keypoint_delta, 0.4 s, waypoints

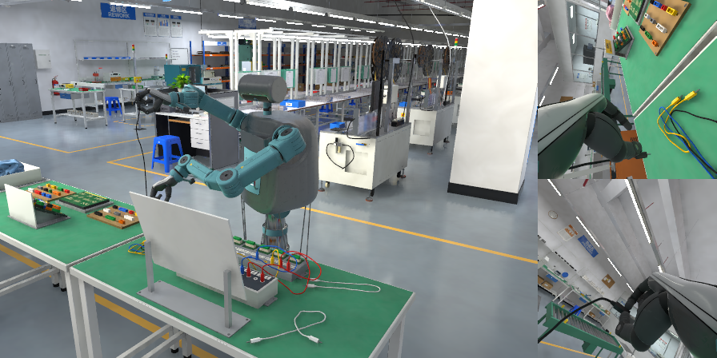R -521 218 1713, -75 57 -35, -52 -82 -24, 1, tips 18 35 107, 19 56 108, 6 45 63. L -474 639 1734, -12 82 -56, 98 2 -18, 14, tips 15 -26 124, 15 -67 125, 6 -43 74. Base. Camera 832, 0 28 96, 100 -1 0

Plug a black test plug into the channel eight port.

R499542499499499500504506502t502519489i504483487m500500500 L479494490512500501520501494t500500500i499500500m500500500 B500500500
